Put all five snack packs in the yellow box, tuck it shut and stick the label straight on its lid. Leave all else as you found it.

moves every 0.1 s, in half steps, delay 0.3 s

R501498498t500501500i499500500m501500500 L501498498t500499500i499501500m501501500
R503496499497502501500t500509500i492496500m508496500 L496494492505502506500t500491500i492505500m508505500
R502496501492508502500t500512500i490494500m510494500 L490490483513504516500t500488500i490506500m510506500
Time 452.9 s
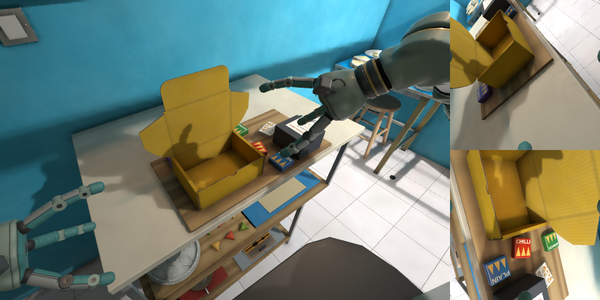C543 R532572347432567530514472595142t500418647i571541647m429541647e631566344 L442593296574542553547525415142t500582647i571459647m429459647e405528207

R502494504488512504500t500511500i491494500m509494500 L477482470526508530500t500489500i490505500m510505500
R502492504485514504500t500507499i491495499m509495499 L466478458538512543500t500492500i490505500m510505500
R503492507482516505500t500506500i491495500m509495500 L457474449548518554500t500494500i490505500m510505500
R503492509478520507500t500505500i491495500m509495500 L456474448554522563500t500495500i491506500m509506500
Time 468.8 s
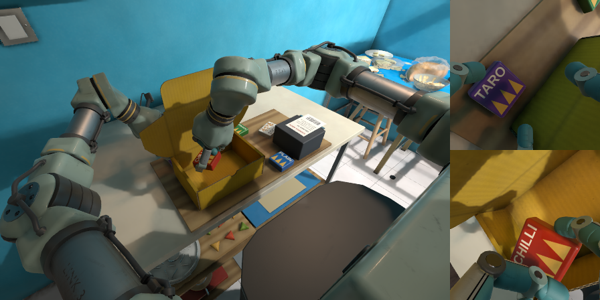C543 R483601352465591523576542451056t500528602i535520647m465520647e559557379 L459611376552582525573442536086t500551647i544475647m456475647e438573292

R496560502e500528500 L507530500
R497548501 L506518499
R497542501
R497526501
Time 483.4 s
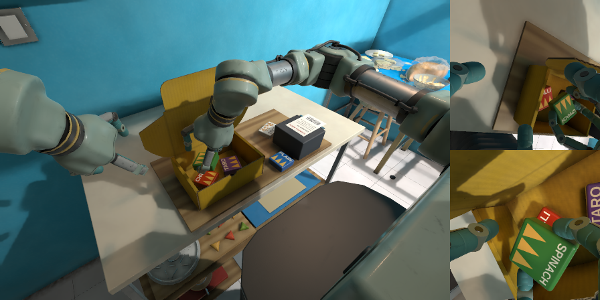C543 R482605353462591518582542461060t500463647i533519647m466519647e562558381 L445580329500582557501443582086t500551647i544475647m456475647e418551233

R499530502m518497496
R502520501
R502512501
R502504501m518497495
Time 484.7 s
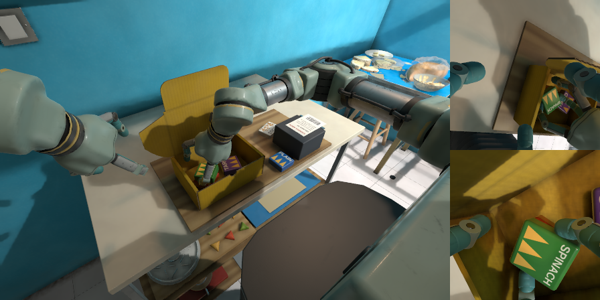C543 R481615354462591518582542461073t500451647i535523646m466524646e563565380 L445580329500582557501443582086t500551647i544475647m456475647e418551233

R508450496i503503500m497503500
R516428491500504500500i506499501m494498501
R527416485500508500500i507498501m493497501
R546422478502512501500
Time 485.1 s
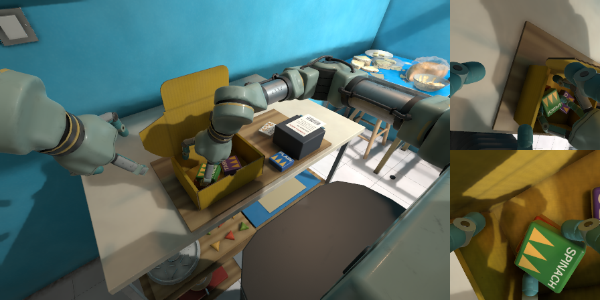C543 R481613354462591518582542461080t500449647i537528646m463529646e563562381 L445580329500582557501443582086t500551647i544475647m456475647e418551233

R568440474499516502500
R592470475498520499500
R609488485497522498500
R618494505496522495500
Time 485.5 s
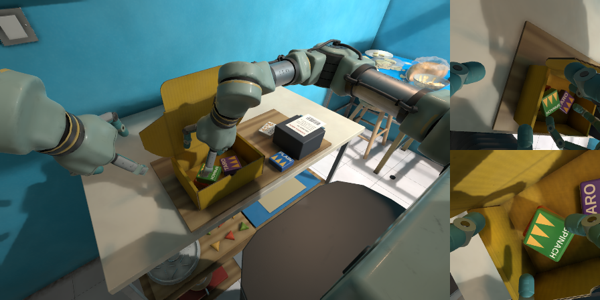C543 R486600351462590520580543458086t500449647i544526647m457526647e565553381 L445580329500582557501443582086t500551647i544475647m456475647e418551233

R616488528495518494500
R611478554494516491500
R602472574492514490500
R591470591494514491500
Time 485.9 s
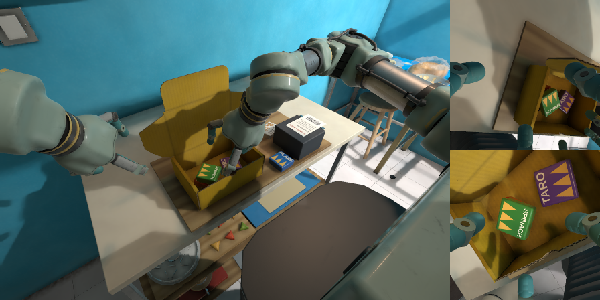C543 R504597350466591523574541447086t500449647i544526647m456526647e576550385 L445580329500582557501443582086t500551647i544475647m456475647e418551233

R578476602497512493500
R567484611501512496500
R557494619503512499500
R549506623505512503500
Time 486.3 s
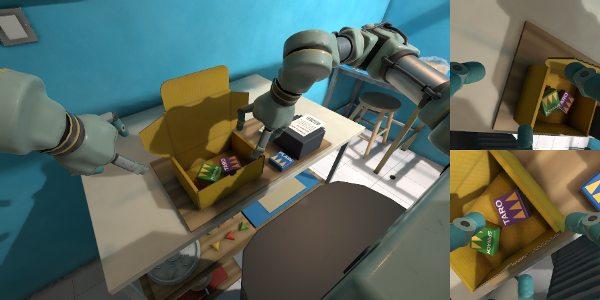C543 R521593363473594522571535439086t500449647i544526647m456526647e598548388 L445580329500582557501443582086t500551647i544475647m456475647e418551233

R541518625508512506500
R535530623510512507500
R529540621510512510500
R523550608510512510500
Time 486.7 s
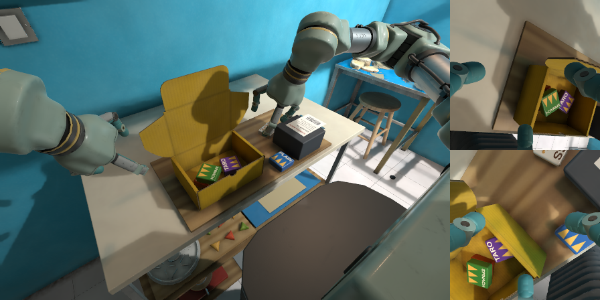C543 R531593383474593525567536435086t500449647i544526647m456526647e614550387 L445580329500582557501443582086t500551647i544475647m456475647e418551233

R518554594510512510500
R513552569507510507500
R509544550505508506500
R505526525
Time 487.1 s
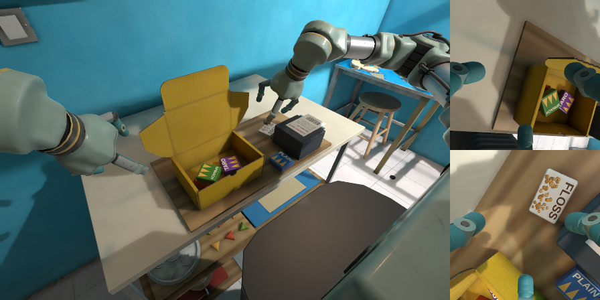C543 R536600404472590532560543433086t500449647i544526647m456526647e622557385 L445580329500582557501443582086t500551647i544475647m456475647e418551233

R503510509503504502500
hold
hold
hold
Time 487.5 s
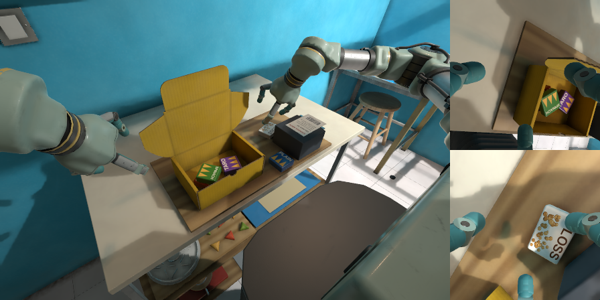C543 R537608413471589536556546431086t500449647i544526647m456526647e624562385 L445580329500582557501443582086t500551647i544475647m456475647e418551233

hold
hold
R499498497
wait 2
R499496497
hold
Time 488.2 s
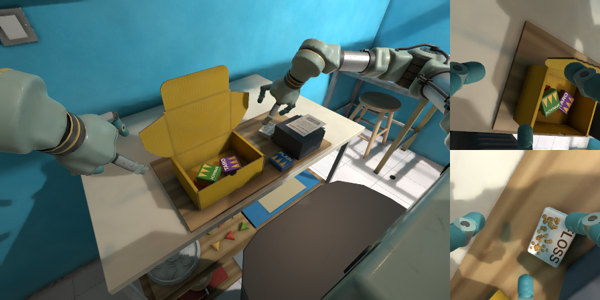C543 R537608413471588537555547431086t500449647i544526647m456526647e624562385 L445579329500582557501443582086t500551647i544475647m456475647e418551233

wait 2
R500510500t500492500i507504500m492504500
R499524502t500490500i509505500m491505500
R498540503
R498548503
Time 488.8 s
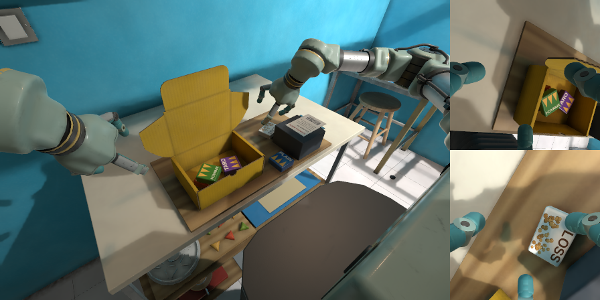C543 R537607412471588537555547431087t500449647i544526647m456526647e624562385 L445580329500582557501443582086t500551647i544475647m456475647e418551233

R498550503
R498546503500498500500i501500500m499500500
R499534502
R500524500
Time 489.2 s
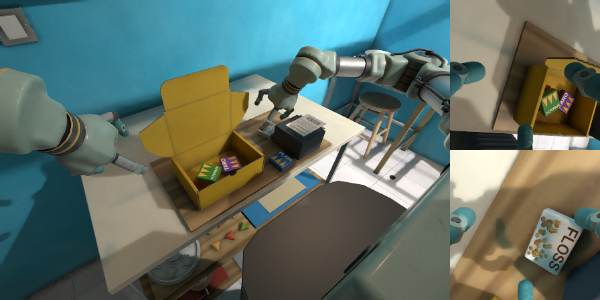C543 R536614413471588537555547431105t500439647i552531647m448531647e623566385 L445580329500582557501443582086t500551647i544475647m456475647e418551233

hold
hold
hold
hold
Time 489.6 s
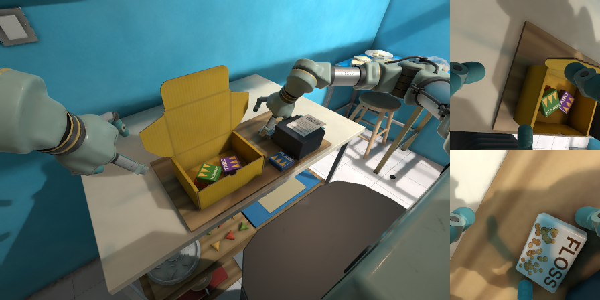C543 R536621414470588536556547431106t500439647i553531647m447530647e623569384 L445580329500582557501443582086t500551647i544475647m456475647e418551233

Rt500509500i493496500m507496500
R502498497t500512500i490494500m510494500
Ri490494500m510494500
Rt500499500i497498500m503498500
Rt500501500i494497500m506497500
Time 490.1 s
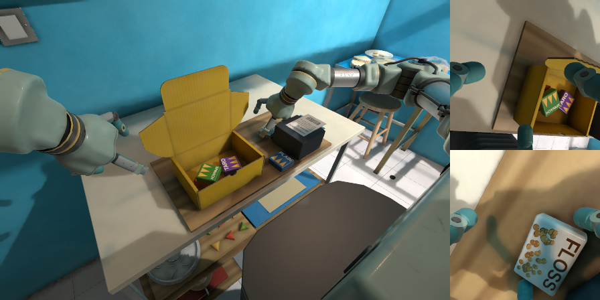C543 R536621414470588536556547431093t500447647i547528647m453527647e623569384 L445580329500582557501443582086t500551647i544475647m456475647e418551233

R501496498t500503500i492496500m508496500
R500492500t500509499i489494499m512494499
R500484500t500508499i488495498
R501466498t500499500i498501500m502502500
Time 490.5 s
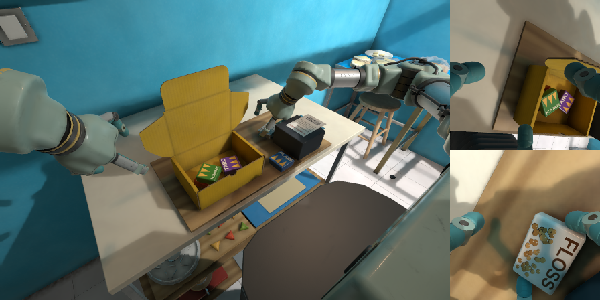C543 R536621414470588536556547431084t500450647i544524647m456524647e623569384 L445580329500582557501443582086t500551647i544475647m456475647e418551233

R503446495500502500500i498502500
R503422502500506500500i498503500
R499406512500510500500i497502499m503502499
R493396529499518502500i496501500m504501499
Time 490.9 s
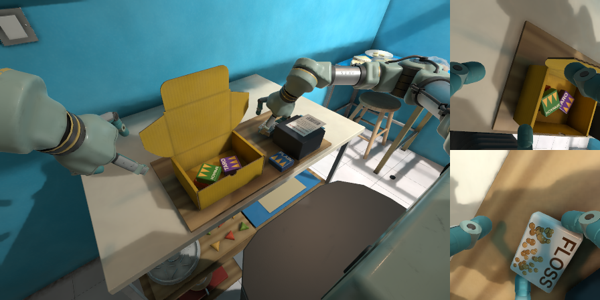C543 R536617414470588536556547431082t500453646i544524647m456524647e623567385 L445580329500582557501443582086t500551647i544475647m456475647e418551233

R487396537499524502500
R483402532498530503500i495499500m505499500
R482412512499532504500
R488428472499530504500i494498500m505499500
